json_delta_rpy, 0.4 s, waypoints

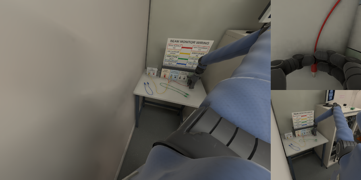R 380 -1081 5, 12 -14 -98, 61 -77 18, 2, tips 0 -15 158, 15 6 160, -15 13 160. Base. Head -39 40. Camera 119 -64 663, 60 -47 -65, -62 -78 0

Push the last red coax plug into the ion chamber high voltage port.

{"arm": {"position": {"x": 5.3, "y": 3.2, "z": 24.2}, "rotation": {"roll": -0.1, "pitch": -0.2, "yaw": 0.8}, "grip": 0.00, "thumb": {"thumb_x": 0.0, "thumb_y": 2.8, "thumb_z": -1.0}, "index": {"index_x": 0.0, "index_y": -3.0, "index_z": -1.0}, "middle": {"middle_x": 0.0, "middle_y": -3.6, "middle_z": -1.3}}, "base": {"forward": 0.1, "left": 0.0, "turn_left": 0.0}}
